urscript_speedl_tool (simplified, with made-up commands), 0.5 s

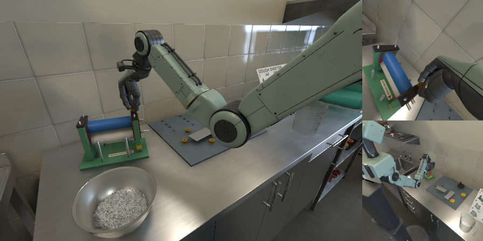R -197 255 645, 0 100 -1, -71 0 71, 15, tips 14 39 147, 28 72 149, 5 75 149, -16 70 146. Base. Camera 448, -1 45 89, 100 2 0

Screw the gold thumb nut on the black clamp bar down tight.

speedl(in_tool([0.000, 0.003, 0.000, 0.01, 0.00, 1.20]), a=5)
rq_move(255)
set_thumb([0.003, -0.011, 0.005])
set_index([-0.001, 0.008, 0.003])
set_middle([-0.001, 0.002, 0.003])
set_ring([0.000, 0.000, 0.000])
set_base([0.000, 0.000, 0.002])
